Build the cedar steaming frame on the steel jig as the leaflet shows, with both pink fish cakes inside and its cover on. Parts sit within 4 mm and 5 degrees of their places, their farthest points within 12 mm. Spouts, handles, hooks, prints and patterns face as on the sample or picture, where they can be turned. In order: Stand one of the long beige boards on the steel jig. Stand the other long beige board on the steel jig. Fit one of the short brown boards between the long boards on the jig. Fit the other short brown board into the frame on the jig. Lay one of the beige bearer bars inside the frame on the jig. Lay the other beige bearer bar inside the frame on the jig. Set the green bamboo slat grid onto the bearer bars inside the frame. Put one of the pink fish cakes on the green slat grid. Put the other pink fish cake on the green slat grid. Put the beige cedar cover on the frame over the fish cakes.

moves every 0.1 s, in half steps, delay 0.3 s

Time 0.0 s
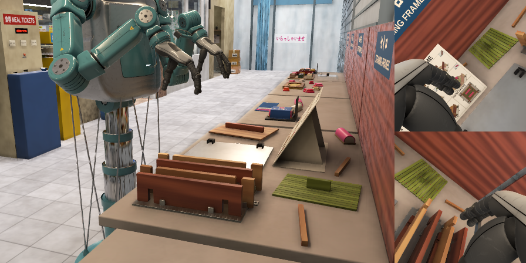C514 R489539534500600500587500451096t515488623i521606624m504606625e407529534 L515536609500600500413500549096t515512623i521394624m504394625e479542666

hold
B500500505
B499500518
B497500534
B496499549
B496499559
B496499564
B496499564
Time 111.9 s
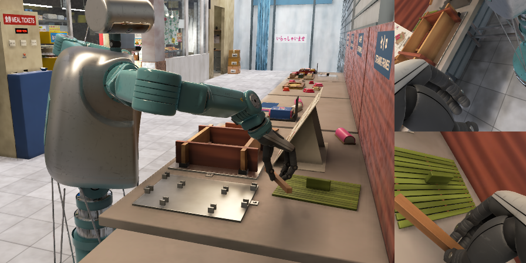C514 R554593501499600495598502519009t515534624i520558625m504558625e481530446 L425578698498600504435495576022t515472624i521435625m504435626e357513678

R466480597500464503500t501518493m501495498
R464482599498464504500e555538533
R464484599498464504500
R465484600498464504500
R464488599499464506500
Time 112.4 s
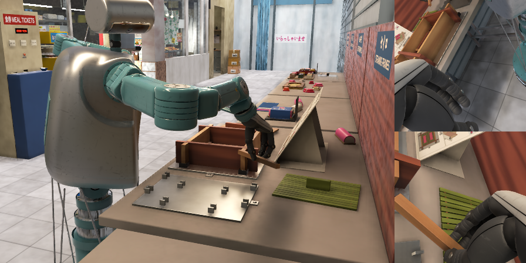C514 R545588524498600493588505547009t515534624i520558625m504558625e490537450 L425578698498600504435495576022t515472624i521435625m504435626e357513678

R464488599499464506500
R464490599498464504500
R464492599498464504500e561520582
R464494599499464506500
R464496599499466506500
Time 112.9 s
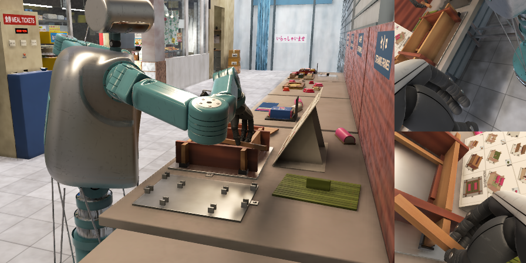C514 R535584551497599490567509574009t515535624i520558625m504559625e507548465 L425578698498600504435495576022t515472624i521435625m504435626e357513678

R466502597499468506500
R468510590498474504500
R472520574500482503500
R482526545501490502500
R494526518
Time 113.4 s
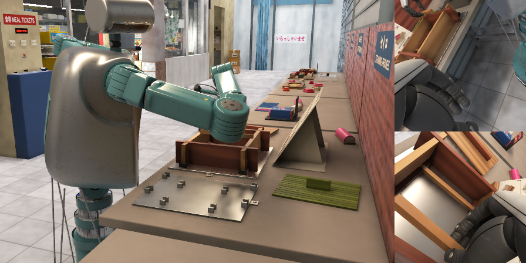C514 R525584579496599487538514591009t515535624i520558625m504559625e523554494 L425578698498600504435495576022t515472624i521435625m504435626e357513678

R500518503500498500500
hold
hold
hold
R497508500498502501500
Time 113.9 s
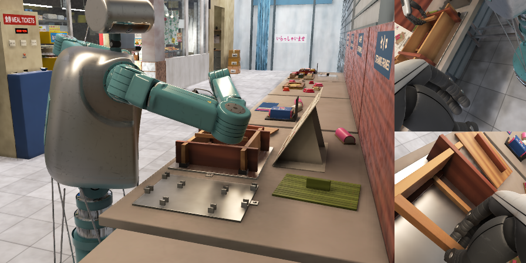C514 R523589585496599486533514593009t515535624i520558625m504559625e523557499 L425578698498600504435495576022t515472624i521435625m504435626e357513678

R497518500497502503500
R498534501496502501500
R500550500496500501500
R502558499496500501500
R502556499496500501500
R500544500
